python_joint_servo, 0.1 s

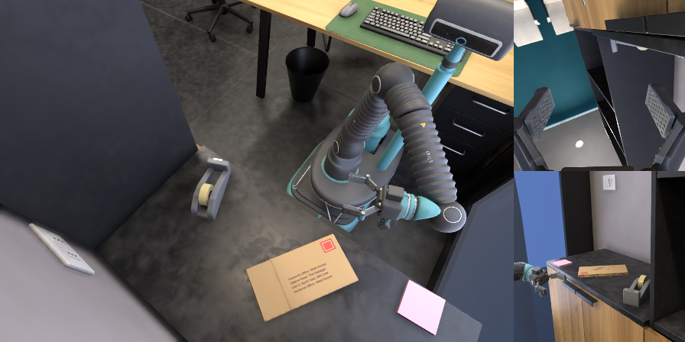R joints -46 5 101 -77 115 -59, 450 109 8, 31 -95 -7, 94 29 20, 96. Torso joints 68. Camera 825 141 669, -38 -33 -86, -60 80 -4
arm.servo_j([-0.803, 0.089, 1.767, -1.350, 2.012, -1.022])
arm.gripper.move(0.096)
torso.move(0.068)

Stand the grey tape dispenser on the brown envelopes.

arm.servo_j([-0.803, 0.088, 1.774, -1.347, 2.010, -1.014])
torso.move(0.095)
